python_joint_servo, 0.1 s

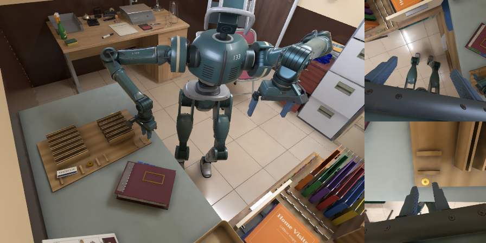R joints 24 87 -47 128 -106 74 85, 303 -361 55, 0 0 -100, -69 -73 0, 29. L joints 132 15 -112 68 -49 98 -133, 492 86 420, 0 0 -100, 0 -100 0, 110. Torso joints 399. Base. Camera 986 -265 889, -68 8 -73, 4 100 8
right.servo_j([0.423, 1.517, -0.818, 2.226, -1.857, 1.290, 1.484])
right.gripper.move(0.029)
left.servo_j([2.311, 0.265, -1.961, 1.180, -0.859, 1.710, -2.319])
left.gripper.move(0.110)
torso.move(0.399)
base.move(0.000, 0.000, 0.000)

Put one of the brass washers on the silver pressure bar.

right.servo_j([0.390, 1.485, -0.845, 2.197, -1.913, 1.256, 1.523])
